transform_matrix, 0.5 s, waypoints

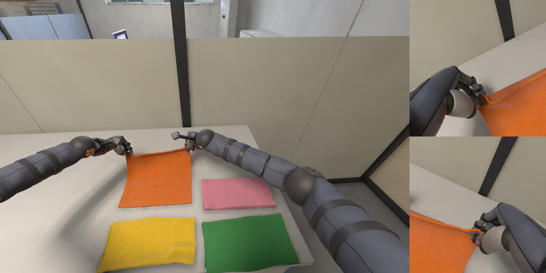R 704 80 920, 14 32 -94, 98 7 17, 0, tips 17 45 122, 22 59 126, 3 53 124, -12 50 121, -28 52 110. L 678 347 917, 20 -23 -95, -98 -9 -18, 0, tips 17 -46 122, 25 -58 126, 4 -54 124, -12 -50 122, -28 -52 110. Base. Head 0 38. Camera 137 0 1437, 79 0 -62, 0 -100 0
right matrix: -0.123 0.983 0.138 0.704 0.943 0.073 0.323 0.080 0.308 0.170 -0.936 0.920; gripper: 0.000; thumb: 0.017 0.045 0.122; index: 0.022 0.059 0.126; middle: 0.003 0.053 0.124; ring: -0.012 0.050 0.121; little: -0.028 0.052 0.110
left matrix: 0.046 -0.980 0.196 0.678 -0.969 -0.091 -0.228 0.347 0.242 -0.179 -0.954 0.917; gripper: 0.000; thumb: 0.017 -0.046 0.122; index: 0.025 -0.058 0.126; middle: 0.004 -0.054 0.124; ring: -0.012 -0.050 0.122; little: -0.028 -0.052 0.110
base: 0.000 0.000 0.000
head: 0.001 0.662

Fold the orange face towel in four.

right matrix: -0.145 0.966 0.215 0.663 0.941 0.068 0.330 0.076 0.304 0.251 -0.919 0.937; thumb: 0.019 0.070 0.109; index: 0.020 0.039 0.118; middle: 0.004 0.046 0.121; little: -0.027 0.053 0.110
left matrix: 0.020 -0.963 0.267 0.638 -0.972 -0.082 -0.220 0.343 0.233 -0.255 -0.938 0.932; thumb: 0.019 -0.068 0.109; index: 0.020 -0.038 0.118; middle: 0.004 -0.047 0.121; ring: -0.013 -0.051 0.121; little: -0.028 -0.053 0.110
head: 0.001 0.665
